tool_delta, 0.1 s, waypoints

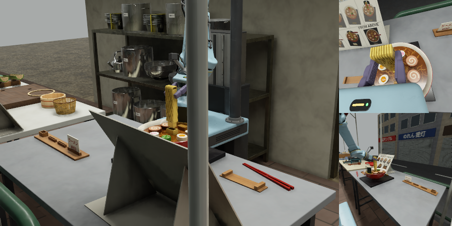R -13 311 1252, -66 38 -65, -70 0 71, 35. Base. Camera 540, -1 29 96, 100 3 0

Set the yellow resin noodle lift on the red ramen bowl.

R497499501500500500482 B500501500
